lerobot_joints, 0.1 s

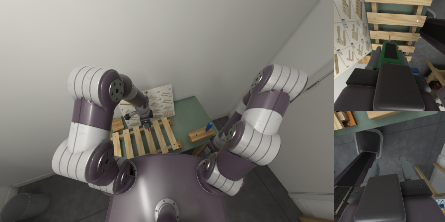R joints 29 24 23 148 1 -16 -50, 211 -273 195, 1 -1 -100, 34 -94 1, 62. L joints -13 6 37 111 -2 25 -63, 357 124 261, 2 1 -100, -98 -21 -2, 46. Torso joints 858. Base. Camera 13 -1 902, 56 0 -83, 0 -100 0
{"right_j1.pos": 28.6, "right_j2.pos": 24.0, "right_j3.pos": 23.2, "right_j4.pos": 147.7, "right_j5.pos": 1.3, "right_j6.pos": -15.6, "right_j7.pos": -49.6, "right_grip.pos": 66, "left_j1.pos": -13.0, "left_j2.pos": 5.9, "left_j3.pos": 36.8, "left_j4.pos": 111.3, "left_j5.pos": -2.2, "left_j6.pos": 25.1, "left_j7.pos": -63.1, "left_grip.pos": 49, "t1.pos": 858.3, "forward.pos": 0.0, "left.pos": 0.0, "turn_left.pos": 0.0}

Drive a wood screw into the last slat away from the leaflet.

{"right_j1.pos": 28.7, "right_j2.pos": 24.0, "right_j3.pos": 23.3, "right_j4.pos": 147.7, "right_j5.pos": 1.0, "right_j6.pos": -15.7, "right_j7.pos": -49.5, "right_grip.pos": 66, "left_j1.pos": -22.3, "left_j2.pos": 5.4, "left_j3.pos": 36.6, "left_j4.pos": 111.9, "left_j5.pos": 0.1, "left_j6.pos": 25.5, "left_j7.pos": -56.9, "left_grip.pos": 39, "t1.pos": 858.4, "forward.pos": 0.0, "left.pos": 0.0, "turn_left.pos": 0.0}
